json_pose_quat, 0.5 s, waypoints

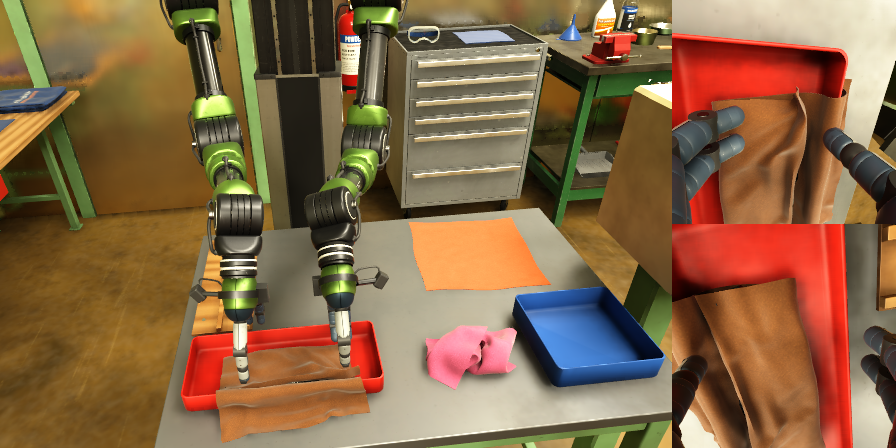R 733 -32 912, 0 -1 -100, -100 -3 0, 118, tips 0 -68 145, 12 67 147, -12 67 147. L 741 134 916, 24 4 -97, 96 10 25, 59, tips 0 39 145, 12 -38 147, -12 -37 146. Base. Camera 1353 162 1560, -84 -4 -54, -3 100 -4
{"right": {"position": [0.733, -0.032, 0.912], "rotation": [0.002, 0.717, -0.697, 0.003], "gripper": 0.118, "thumb": [0.000, -0.068, 0.145], "index": [0.012, 0.067, 0.147], "middle": [-0.012, 0.067, 0.147]}, "left": {"position": [0.741, 0.134, 0.916], "rotation": [0.078, 0.663, 0.738, 0.098], "gripper": 0.059, "thumb": [0.000, 0.039, 0.145], "index": [0.012, -0.038, 0.147], "middle": [-0.012, -0.037, 0.146]}, "base": [0.000, 0.000, 0.000]}

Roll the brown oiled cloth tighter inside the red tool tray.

{"right": {"thumb": [0.000, -0.068, 0.146], "index": [0.012, 0.066, 0.147]}, "left": {"position": [0.734, 0.121, 0.920], "rotation": [0.048, 0.666, 0.742, 0.059], "gripper": 0.075, "thumb": [0.000, 0.047, 0.145], "index": [0.012, -0.046, 0.147], "middle": [-0.012, -0.046, 0.146]}}
